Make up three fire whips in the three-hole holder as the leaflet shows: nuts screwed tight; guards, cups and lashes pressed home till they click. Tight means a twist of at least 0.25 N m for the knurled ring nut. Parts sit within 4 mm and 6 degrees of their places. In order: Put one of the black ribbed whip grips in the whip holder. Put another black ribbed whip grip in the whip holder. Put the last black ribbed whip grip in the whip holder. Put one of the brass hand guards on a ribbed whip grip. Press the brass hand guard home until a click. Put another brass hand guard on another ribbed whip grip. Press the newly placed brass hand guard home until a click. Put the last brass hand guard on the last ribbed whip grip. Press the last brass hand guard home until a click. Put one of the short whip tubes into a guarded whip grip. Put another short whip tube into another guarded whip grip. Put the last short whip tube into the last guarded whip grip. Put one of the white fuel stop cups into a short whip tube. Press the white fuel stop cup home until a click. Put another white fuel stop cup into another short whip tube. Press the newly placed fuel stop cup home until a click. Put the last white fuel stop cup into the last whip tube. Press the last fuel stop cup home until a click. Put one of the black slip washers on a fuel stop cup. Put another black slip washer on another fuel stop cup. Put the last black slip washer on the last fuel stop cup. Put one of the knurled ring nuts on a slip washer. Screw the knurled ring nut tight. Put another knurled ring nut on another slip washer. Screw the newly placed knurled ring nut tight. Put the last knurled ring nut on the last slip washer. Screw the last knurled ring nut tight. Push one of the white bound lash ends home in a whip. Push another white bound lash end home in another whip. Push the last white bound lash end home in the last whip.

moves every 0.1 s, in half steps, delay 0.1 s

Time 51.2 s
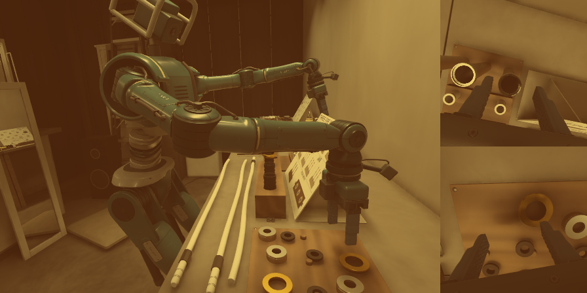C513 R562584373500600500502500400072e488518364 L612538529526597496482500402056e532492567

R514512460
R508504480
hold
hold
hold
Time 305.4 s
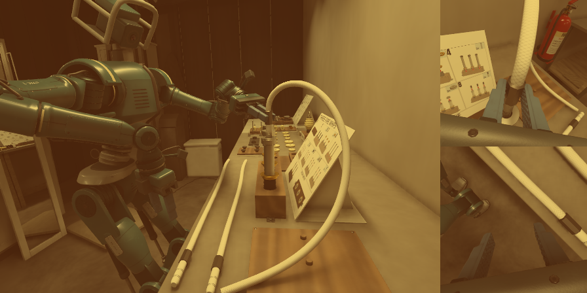C513 R459579401510599511573500431056e395498357 L535526437555539426420500440022e496528548

L500542500
L500528500
L500518500
L501510502e500498504
hold
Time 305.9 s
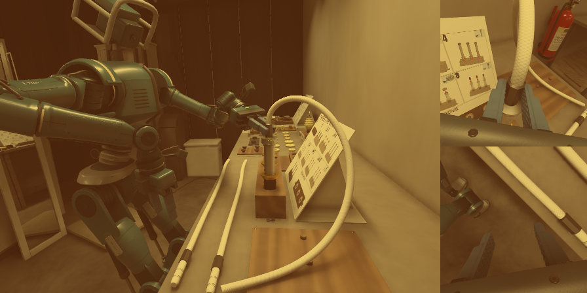C513 R459579401510599511573500431056e395498357 L535534437555538426420500440022e494533550

hold
hold
hold
hold
hold
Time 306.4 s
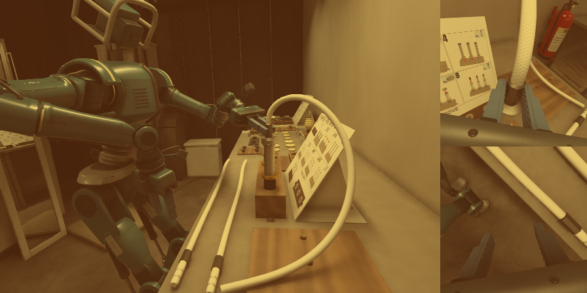C513 R459579401510599511573500431056e395498357 L535534437555538426420500440022e494533550

hold
hold
hold
hold
hold
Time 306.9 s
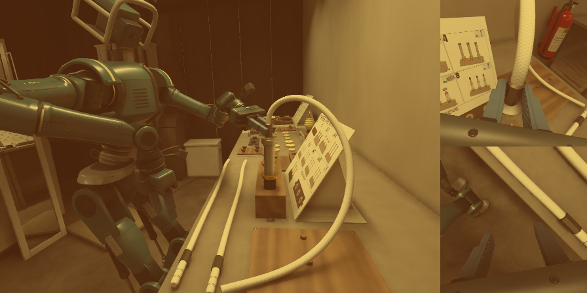C513 R459579401510599511573500431056e395498357 L535534437555538426420500440022e494533550

hold
hold
hold
L502516499
L502524499
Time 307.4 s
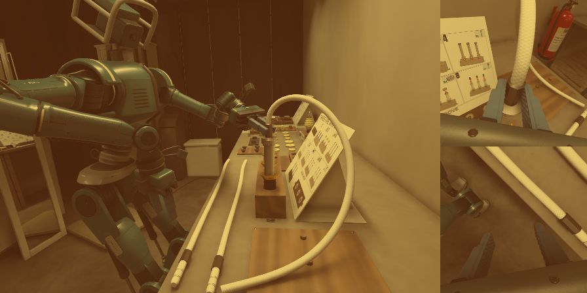C513 R459579401510599511573500431056e395498357 L535534437555538426420500440022e494533550

L501532502
L503536501
L504536500
hold
L504528500
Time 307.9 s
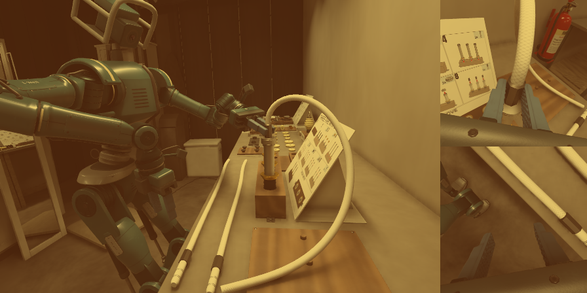C513 R459579401510599511573500431056e395498357 L535534437556536425420501441022e493534550

L504520500
L504512500
L503508501
L503506501
hold
hold
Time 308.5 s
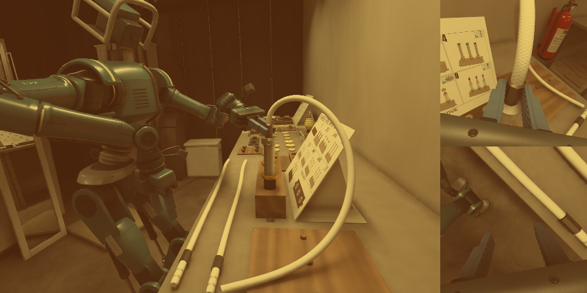C513 R459579401510599511573500431056e395498357 L535534437555537425420500440022e493534550

hold
L501500502
L499494503
L497492504502500499500
L493492504501500497500
L489496505500500496500
L487500506497500495500
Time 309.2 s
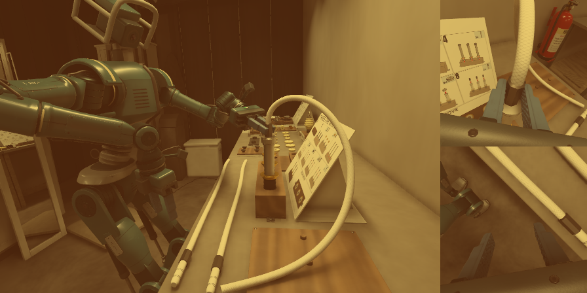C513 R459579401510599511573500431056e395498357 L535534437556537426420501440022e493534550

L489504505497500495500
L491506504
hold
hold
hold
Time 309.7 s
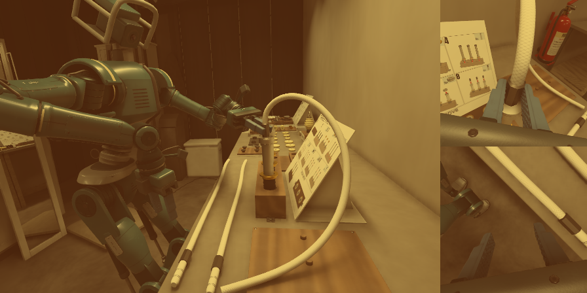C513 R459579401510599511573500431056e395498357 L533534438557533425420502440022e492536551

hold
hold
L500506500
L505508497
L511506495
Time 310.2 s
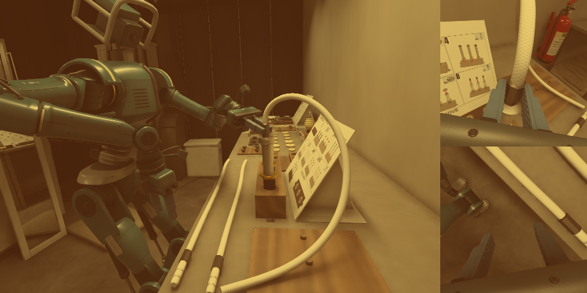C513 R459579401510599511573500431056e395498357 L533534438557533425420502440022e492536551

L516506492
L517504494
L512504496
L508504498501498497500
hold
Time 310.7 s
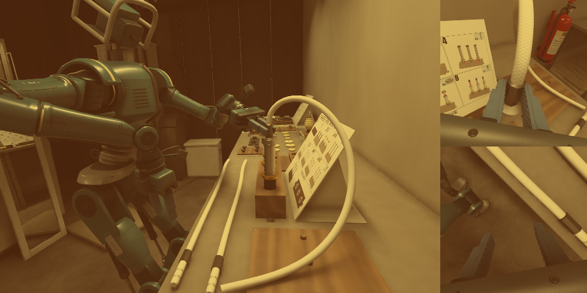C513 R459579401510599511573500431056e395498357 L535534437556535425420501441022e493535550

hold
L505504502501500497500
hold
L504504500501500497526
hold
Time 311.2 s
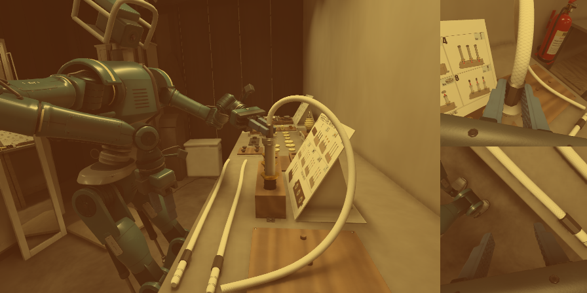C513 R459579401510599511573500431056e395498357 L535534437556535425420501440022e493535550

hold
hold
hold
hold
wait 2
R513504489496494504478 L489494514
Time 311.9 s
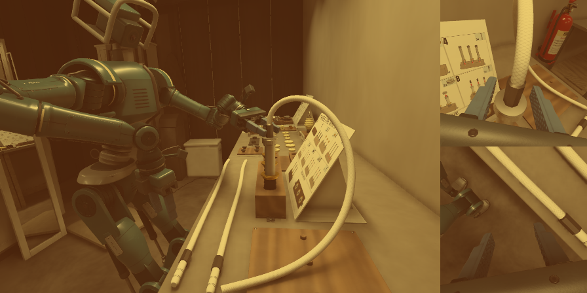C513 R459579401510599511573500431056e395498357 L536535437557535425420502440048e493535550

R527506478491486509500 L478488529
R539508470486480512500 L474484537e500494536
R546510462481478512500 L470484544503500501500
R549512460479476512500 L472492556507498505500
R551510459479476512500 L477502571511496508500
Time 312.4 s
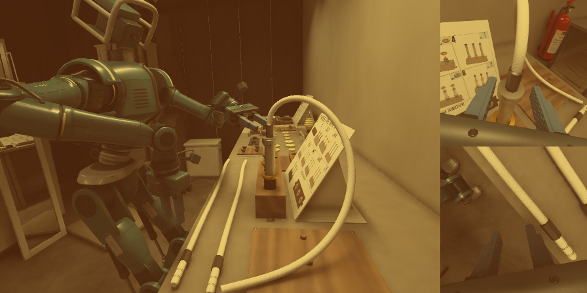C513 R468581393500600500583500444034e410503356 L529531446557536426420502440048e492534560

R551510459479476511500 L480510586514496511500
R553510458479476511500 L482514598515496513500
R553510458478474509500 L482516603515498513500e478470591
R553510458477474507500 L481520605515498513500e470466593
R551508459477476507500 L481520605515496513500e462466590
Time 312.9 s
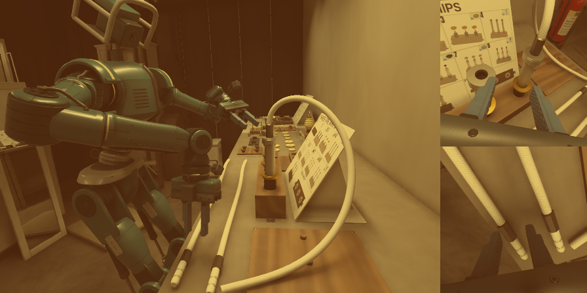C513 R481584383492598481593500463034e423507359 L524534469555549432422502438048e488529578

R550508462479478506500 L480520604513496513500e455464585
R540508469483482502500 L480522604513496513500e448460584
R530504479487486502500 L480524604516496514500
R514502488 L478524605516496514500
R505500497497498499500 L478522605513496513500
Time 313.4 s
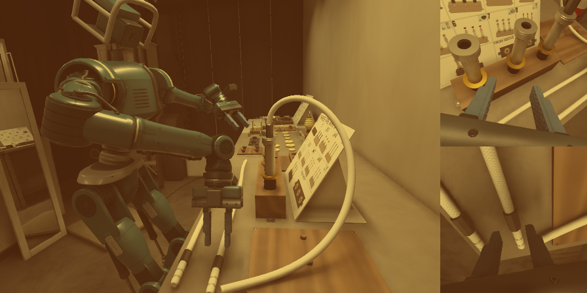C513 R493586374492593463598501481034e434509363 L519540498550564442423502436048e475519602

L478522605513496513500
L477524603514496515500
L476526601514496515500
L476526601513496513500
L475524602513496513500
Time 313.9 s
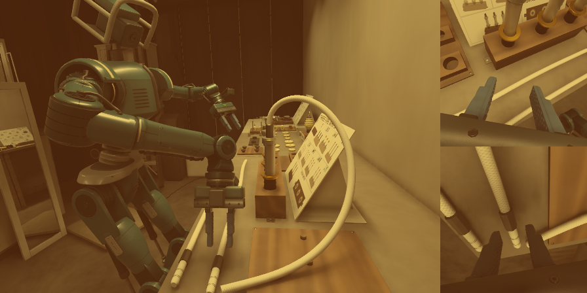C513 R494586374493592462598500482034e435509363 L512546526543577453426501433048e453503618

L473524603513496513500
L472526601513496513500
L471524599513496513500
L469524600513496513500e439454499
L468522598513496513500
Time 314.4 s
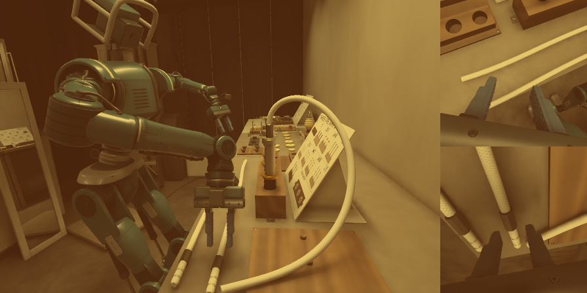C513 R494586374493592462598500482034e435509363 L505553554534588465428500431048e432485623

L467520595511498513500
L468520588510498511500
L476514568507498505500
L484508544504498504500
L491504522
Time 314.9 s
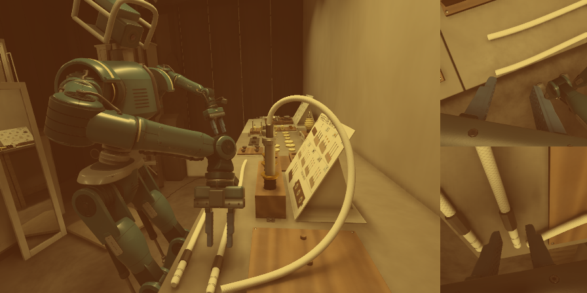C513 R494586374493592462598500482034e435509363 L496559580525593475430500429048e419474620

hold
hold
hold
R494518505
R490534507
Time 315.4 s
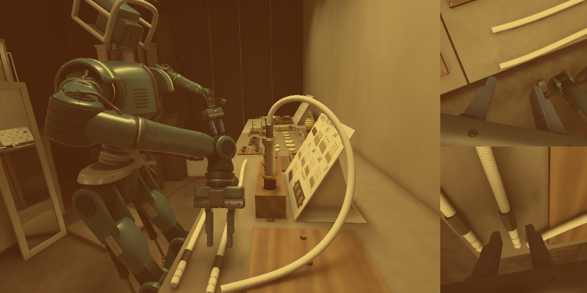C513 R494586374493592462598500482034e435509363 L495559582525594476430500429048e418474620

R492540497
R494540487500502500500
R496534488
R498524492
R500512496
